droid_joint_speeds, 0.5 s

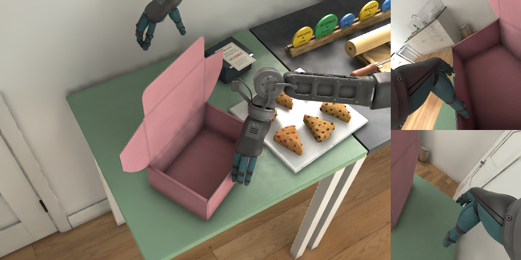R joints 18 15 -15 103 9 -81 18, 585 -210 248, 0 0 -100, 100 0 0, 96, tips 15 -12 123, 21 106 124, 4 106 125, -13 107 122. L joints 19 12 -40 82 -15 -82 78, 545 149 82, -1 1 -100, -77 -64 0, 96, tips 16 12 123, 21 -106 124, 4 -106 125, -13 -107 122. Torso joints 548. Base. Camera 958 635 1009, -30 -54 -79, -87 49 -1

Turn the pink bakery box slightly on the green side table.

[0.00, 0.00, 0.00, 0.00, 0.00, 0.00, 0.00, 0.00, 0.000, 0.000, 0.000, 0.000, 0.000, 0.000, 0.000, 0.000, 0.000, 0.000, 0.000, 0.000, -0.02, 0.20, 0.02, 0.09, 0.21, 0.25, -0.31, 0.00, -0.003, 0.001, 0.000, 0.000, 0.000, 0.000, 0.000, 0.000, 0.000, 0.000, 0.000, 0.000, 0.000, 0.000, 0.000, 0.000]
